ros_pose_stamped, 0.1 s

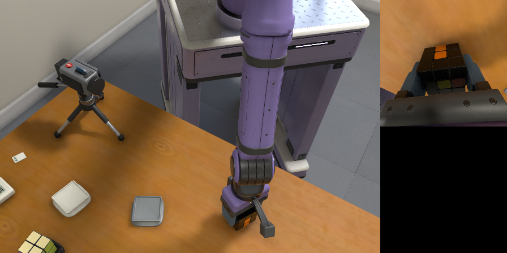R 779 -235 785, -1 0 -100, 33 -94 0, 61. Camera 1165 -444 1584, -63 14 -76, 20 98 1
pose: {position: {x: 0.7793, y: -0.2351, z: 0.7851}, orientation: {x: 0.986, y: 0.166, z: -0.003, w: 0.001}}
gripper: {position: 0.0611}

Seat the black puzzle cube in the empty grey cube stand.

pose: {position: {x: 0.7791, y: -0.2358, z: 0.7850}, orientation: {x: 0.986, y: 0.166, z: -0.003, w: 0.002}}
gripper: {position: 0.0426}
